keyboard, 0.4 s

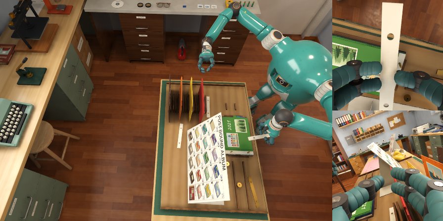R 242 966 807, -13 -2 -99, -95 29 12, 8, tips 0 -13 145, 12 12 146, -12 12 146. L 523 1018 396, 5 100 1, 16 0 -99, 14, tips 0 17 130, 12 -15 130, -12 -15 131. Base. Camera 2002, 0 88 48, 100 0 0

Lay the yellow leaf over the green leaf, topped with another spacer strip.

R> a46 f66 w61 i2 q2 j11 L> a27 f24 s4 i1 e10 l1 x14
